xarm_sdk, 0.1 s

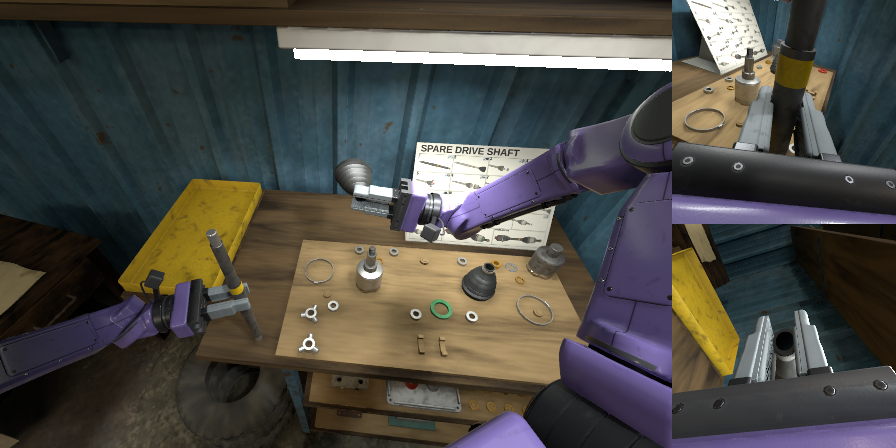R 525 -255 329, 53 84 9, 0 -11 99, 22. L 490 11 191, -16 -99 0, -99 16 0, 25. Base. Head -23 45. Camera 125 -33 713, 65 -28 -71, -40 -92 0
right.set_servo_cartesian([525.4, -255.1, 329.3, 84.8, -3.6, 148.1])
right.set_gripper_position(200)
left.set_servo_cartesian([489.9, 11.0, 191.2, -77.7, -89.8, 158.4])
left.set_gripper_position(223)
base.move(0.0, 0.0, 0.0)
head.move(-23.4, 45.0)

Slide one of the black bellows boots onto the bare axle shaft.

right.set_servo_cartesian([521.6, -210.3, 359.2, 79.8, 18.0, 152.4])
right.set_gripper_position(173)
left.set_servo_cartesian([490.0, 11.4, 191.1, -3.8, -89.9, 84.6])
left.set_gripper_position(131)
base.move(0.2, 0.0, 0.0)
head.move(-23.3, 45.0)
